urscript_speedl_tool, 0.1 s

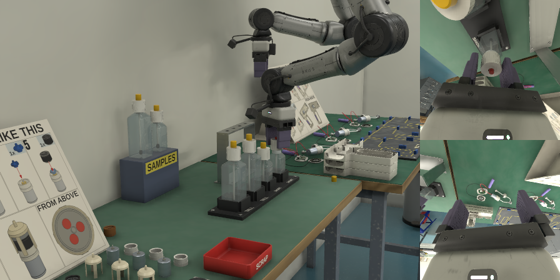R 167 197 1949, 0 100 0, 15 0 99, 94. L 184 360 1601, 0 100 0, -45 0 89, 43. Base. Camera 479, 0 21 98, 100 2 0

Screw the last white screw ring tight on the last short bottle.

speedl(in_tool([0.000, 0.000, 0.000, 0.00, 0.00, 0.00]), a=5) # right
rq_move(0) # right
speedl(in_tool([0.000, 0.000, 0.000, 0.00, 0.00, -0.11]), a=5) # left
rq_move(195) # left
set_base([0.000, 0.000, 0.00])
